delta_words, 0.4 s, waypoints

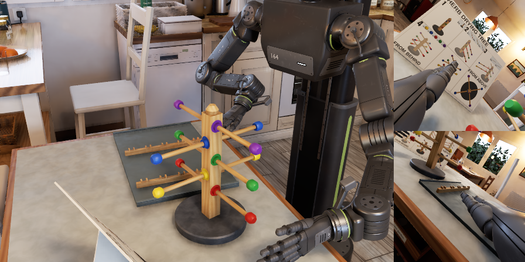R 118 580 1132, -4 94 -34, -76 -25 -61, 25, tips 47 87 62, 22 120 81, 4 129 86, -14 122 82, -34 103 71. L 136 489 595, -88 7 46, 45 -12 88, 25, tips 47 -87 62, 23 -121 81, 3 -129 86, -15 -122 82, -33 -103 71. Base. Camera 611, 0 44 90, 100 0 0

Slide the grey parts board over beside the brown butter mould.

R right 14 down 44 away 33 tipaway 6 ccw 3 tipleft 4 open 1t500500500i500500500m500500500r500500500l500500500 L right 0 open 1t500500500m500500500r501501500l500500500 B500500500
